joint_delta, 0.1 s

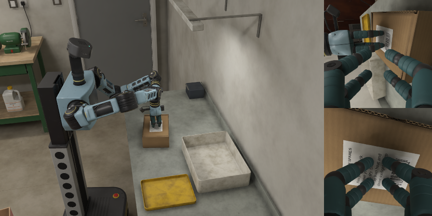R joints 110 4 -117 83 -66 69 148, 461 32 95, 0 0 -100, -21 98 0, 11, tips 19 -14 131, 19 14 131, -19 14 131, -19 -14 131. L joints 19 30 3 99 -80 98 117, 459 175 153, 1 -93 -38, 0 38 -93, 18, tips 18 17 131, 19 -17 131, -19 -17 131, -19 17 131. Torso joints 701. Base. Camera 522 -1576 1222, -1 85 -53, 100 0 -2

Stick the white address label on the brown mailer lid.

R504481515476514520497501t500500500i500500500m500500500r500501500 L498501502503501500501501t500500500i500500500m500500500r500500500 B500500500
